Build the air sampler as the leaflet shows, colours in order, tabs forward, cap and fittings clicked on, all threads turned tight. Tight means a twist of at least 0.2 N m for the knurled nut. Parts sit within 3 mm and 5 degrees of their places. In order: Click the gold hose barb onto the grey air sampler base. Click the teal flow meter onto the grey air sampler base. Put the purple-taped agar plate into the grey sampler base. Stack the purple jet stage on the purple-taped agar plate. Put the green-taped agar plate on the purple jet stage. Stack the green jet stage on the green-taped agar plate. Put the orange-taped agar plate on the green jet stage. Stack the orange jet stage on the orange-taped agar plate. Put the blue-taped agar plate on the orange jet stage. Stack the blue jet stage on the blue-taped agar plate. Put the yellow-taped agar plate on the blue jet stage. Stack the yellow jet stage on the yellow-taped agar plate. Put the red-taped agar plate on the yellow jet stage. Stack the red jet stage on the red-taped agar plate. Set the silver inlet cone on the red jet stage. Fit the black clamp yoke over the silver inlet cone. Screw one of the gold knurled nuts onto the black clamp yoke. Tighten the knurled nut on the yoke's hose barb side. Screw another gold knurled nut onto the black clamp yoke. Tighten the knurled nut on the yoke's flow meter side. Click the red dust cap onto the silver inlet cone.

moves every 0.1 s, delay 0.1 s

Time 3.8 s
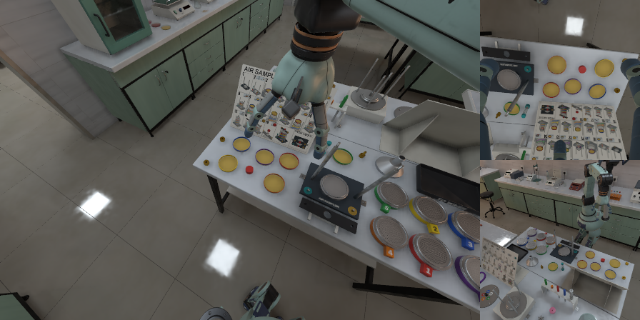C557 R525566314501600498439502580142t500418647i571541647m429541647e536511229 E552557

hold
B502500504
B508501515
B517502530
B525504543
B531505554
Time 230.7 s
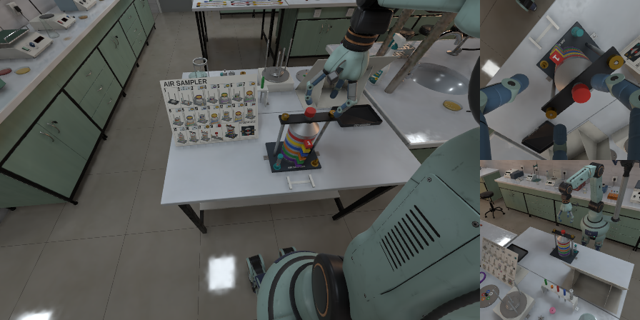C556 R564580355500600500465500594080t500452646i541524646m459524646e550507270 E488556

done
